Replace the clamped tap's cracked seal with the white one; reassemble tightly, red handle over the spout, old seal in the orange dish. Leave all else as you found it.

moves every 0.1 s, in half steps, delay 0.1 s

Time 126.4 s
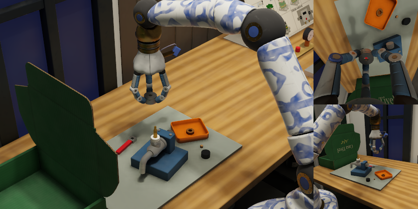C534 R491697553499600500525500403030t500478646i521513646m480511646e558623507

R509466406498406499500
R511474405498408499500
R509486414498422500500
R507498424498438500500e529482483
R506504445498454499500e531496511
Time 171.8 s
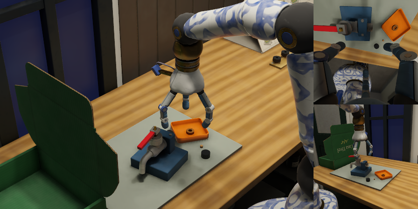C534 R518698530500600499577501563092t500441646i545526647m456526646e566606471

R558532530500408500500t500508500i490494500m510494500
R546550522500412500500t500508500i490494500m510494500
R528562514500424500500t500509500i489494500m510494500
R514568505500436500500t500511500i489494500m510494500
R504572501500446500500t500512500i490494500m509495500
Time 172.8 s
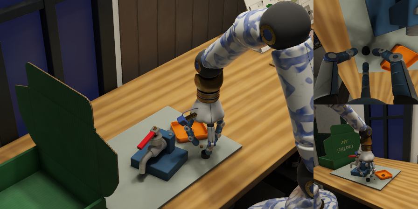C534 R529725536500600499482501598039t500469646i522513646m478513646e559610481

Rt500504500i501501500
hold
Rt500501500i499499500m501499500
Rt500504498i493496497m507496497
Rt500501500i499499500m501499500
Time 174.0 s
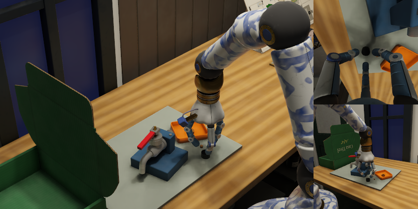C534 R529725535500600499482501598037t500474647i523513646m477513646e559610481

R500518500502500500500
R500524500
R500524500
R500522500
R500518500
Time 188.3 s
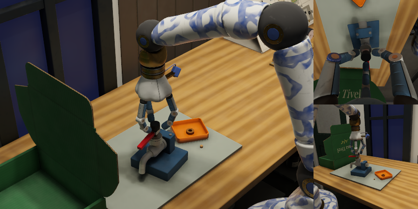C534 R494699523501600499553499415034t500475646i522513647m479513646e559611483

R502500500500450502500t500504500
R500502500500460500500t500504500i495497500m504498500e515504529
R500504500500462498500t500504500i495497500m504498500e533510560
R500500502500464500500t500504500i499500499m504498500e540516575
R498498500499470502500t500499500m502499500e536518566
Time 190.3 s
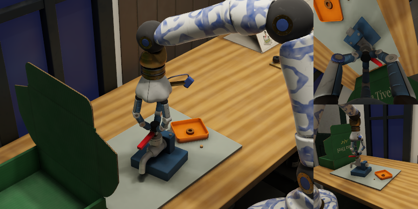C534 R494699524500600500451500413019t500482646i515509646m486508646e563611489

R500496500502604500500
R500494500502604500500
R500494500502602500500
R500496500502602500500
R500496498502602500500
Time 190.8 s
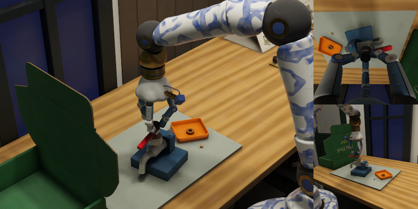C534 R494700524500600500400500492019t500482646i515509646m485508646e561611486

R500494498502602500500
R500494500502604500500
R502496500502604500500
R501496498502602500500
R500494498502602500500e499500496
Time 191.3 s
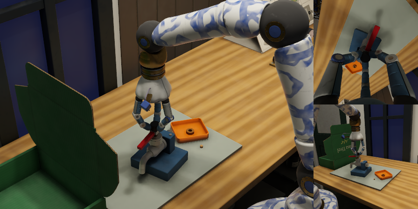C534 R494700524500600500438500578019t500482646i514509646m484508646e559611483

R500494498500604500500
R501496498500602500500
R500496498502602500500
R500494498502604500500
R500494498500604500500
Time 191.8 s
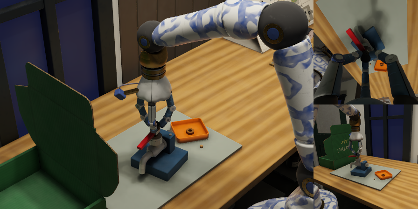C534 R494700524500600500531500595019t500483646i514510646m484508647e558611481

R500496498500602500500
R500496498501602498500m526486482
R499494496501602498500
R499494496500602500500
R500494498500602500500
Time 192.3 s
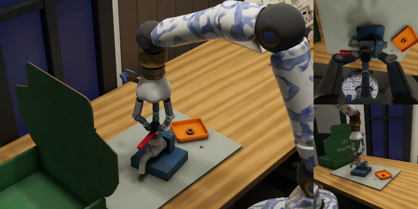C534 R494700524500600500596500528019t500483646i514510646m484508647e556611479

R500496498500604500500i474485482
R500494498502594500500
R499494496502566500500
R499496496500544500500e485502479
R500496498498536500500e463508455
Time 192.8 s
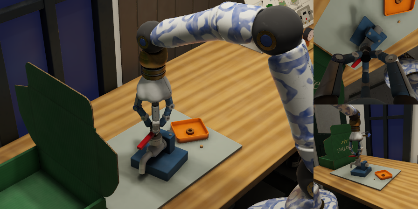C534 R494700524500600500587500450019t500483646i514510646m485508646e554611475

R497496497500532500500e452512443
R497494497500528500500e457514448
R498494499500520500500t500513494i482490490m517491491e469514462
R498494499500510500500t500503499i495497498m504497498
Rt500499500i500499500m499500500
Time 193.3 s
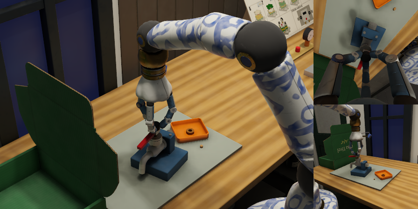C534 R494700524500600500571499430020t500482646i515510646m485509647e545614465

R500496498500500500500t500499500i500500499m498500500
Rt500499499i500501499m498500499
Rt500498499i500501499m497501500
Rt500495499i503502499m495503500
Rt500495500i504502499m495503500
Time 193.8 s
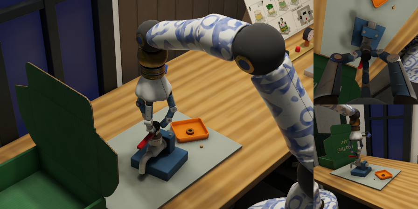C534 R494699523500600499571499429026t500479646i519512647m482510646e545614465

R500500502500478500500t500497501i503501500
R500500502500436502500
R502500500500404502500
R502500500498392500500
R500498500498392500500
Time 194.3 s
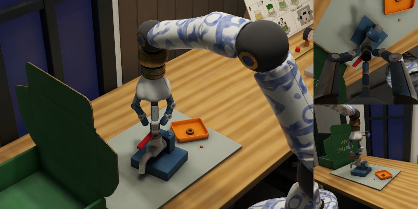C534 R494699523500600500597500475035t500475647i522513646m478512646e548613468

R500500500500392500500
R500500500500390500500
R500500500498392500500
R500498500498392500500
R500498500499392502500
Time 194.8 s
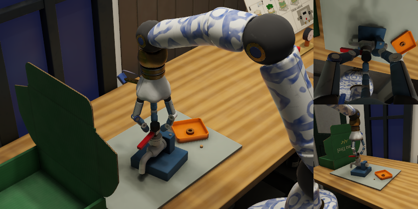C534 R494699523500600500571500570035t500475647i522513646m478513646e551612472

R500500500499390502500
R502500500498390500500
R500500500500392500500
R500500500500392500500
R500500500498390500500
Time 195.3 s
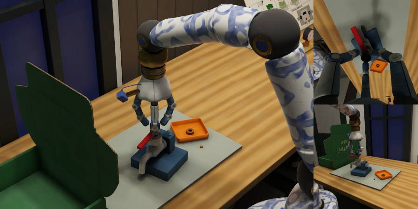C534 R494699523500600500476500597035t500475647i522513646m478513646e554611475

R500500500498390500500
R500500502498392500500e503500503
R500498500498392500500
R500498498500390500500
R500500500500390500500
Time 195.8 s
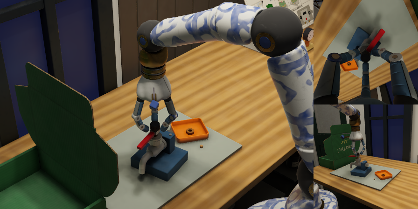C534 R494699523500600500404500528035t500475647i522513646m478513646e555611477

R500500500498392500500
R500500500498392500500
R500498502500392500500
R500498502500392500500
R500500500498390500500
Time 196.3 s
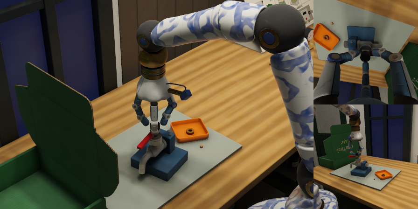C534 R494699523500600500427500432035t500475647i522513646m478513646e557611479

R500500500498390500500
R500500500498392500500
R500500500498392500500
R500500500500392502500
R500500500499392502500
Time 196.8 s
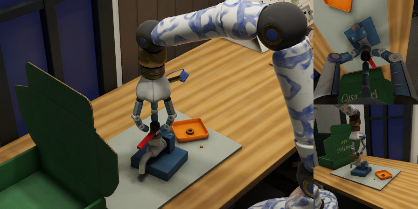C534 R494699524500600499522499402035t500475647i522513646m478513646e559611482

R502498500498404500500t500505500i496497500m504498500
R500500500500432500500
R500500500500454500500t500505500i496497500m504498500
R500502500500462500500t500505500i496498500m504498500e520504534
R502502500500464500500t500505500i496498500m504498500e538512565
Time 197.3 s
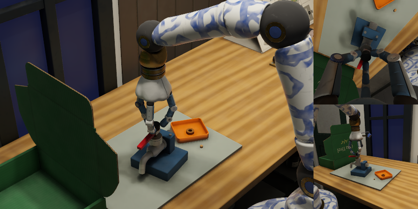C534 R494699523501600500580499439026t500480647i519511647m482510646e561611486

R502500501498464500500t500500499i500500499m504498500e542518576
R500498500500474500500t500503499i498499499m501499499e532518558
R500498500500488500500t500512495i488492494m511494494
Rt500519491i480487488m521489487
hold
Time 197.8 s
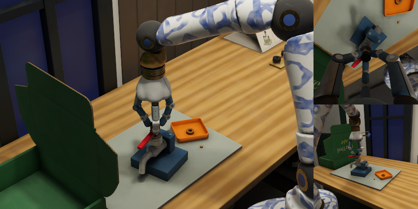C534 R494699524501600500591499459021t500482647i516510646m484509646e568614498

Rt500520490i478486486m523487486
R500498500500528502500t500522488i475485483m525486483
R500498500500570502500
R500498500500596500500i475484483
R500498498500602500500
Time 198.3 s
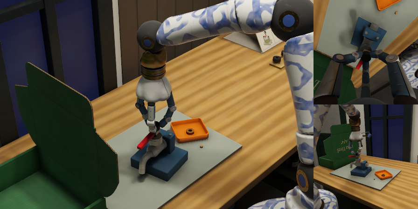C534 R494699524500600499564500424019t500483646i515510646m485509646e567613495

R500498498502602500500
R500498498501602498500
R500498498500602500500
R500498498502602500500
R501496498502604500500
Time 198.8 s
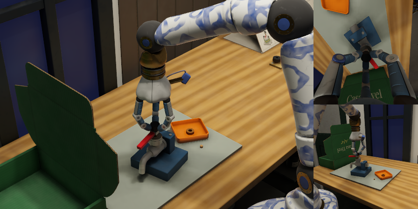C534 R494699524500600500473500404019t500483646i515510646m485509646e564612491

R500498498500604500500
R500498498500602500500
R500498498500602500500i476483484
R500496498502604500500
R500496498502604500500
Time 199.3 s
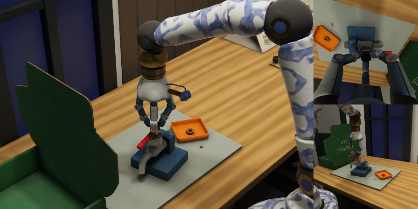C534 R494699524500600500405500469019t500483647i516510646m485508646e562611487

R500498498500602500500
R500498498500602500500
R498498499502602500500
R498498499502602500500
R498496499500604500500
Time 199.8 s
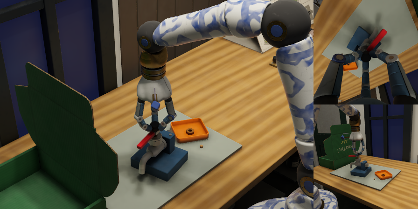C534 R494700524500600500421500562019t500483647i516509646m485508646e560611484

R498496499500604500500
R498498499502602500500
R498498499502602500500
R498496500502602500500
R498496500502602500500
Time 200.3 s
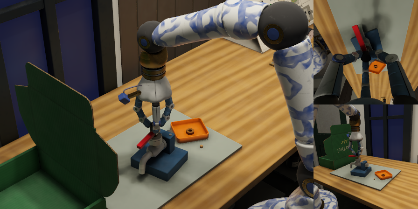C534 R494700524500600500507500600019t500483646i516509646m485508646e558611481

R498498500502602500500
R498498500502604500500
R500496500502604500500
R500496500502602500500e499498496
R500498500502602500500
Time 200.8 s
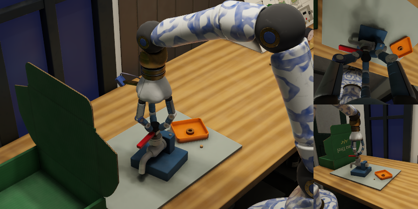C534 R494700523500600500587500550019t500483646i516509646m485509646e557611479

R500498500502604500500
R500496500502604500500
R500496500500602500500
R500498500500584500500
R500498500500558500500
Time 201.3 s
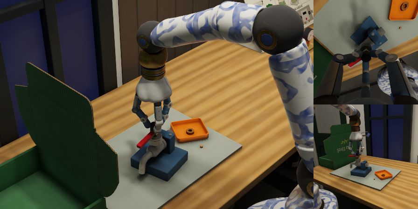C534 R494700524500600500592500460019t500483646i516509646m485509646e555611477

R502498500500542500500e479504472
R501498498500536498500e457510446
R500498498501532498500e452514443
R500496498500526500500e460516452
R500496498500516500500t500511495i486492493m513493493e471512466
